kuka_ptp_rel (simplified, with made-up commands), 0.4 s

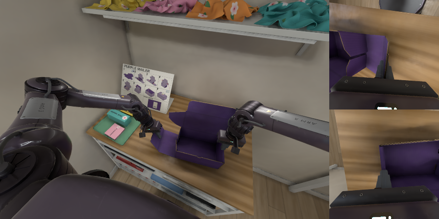R joints 93 22 -119 83 -63 6 140, 517 -121 113, 0 -1 -100, -18 98 -1, 0. L joints 80 61 -114 98 -40 9 136, 451 231 66, 7 -41 -91, -17 89 -42, 2. Torso joints 815. Base. Camera 125 37 725, 61 29 -74, 43 -90 0

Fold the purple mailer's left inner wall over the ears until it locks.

R: PTP_REL {A1 -0.11, A2 0.02, A3 -0.06, A4 -0.08, A5 0.12, A6 -0.04, A7 -0.08}
L: PTP_REL {A1 7.12, A2 -10.04, A3 2.87, A4 3.90, A5 -17.11, A6 -8.70, A7 14.21}
L: GRIP(1.6)
SET_torso({t1 1.0})
SET_base({forward -0.1, left 0.3, turn_left 0.04})
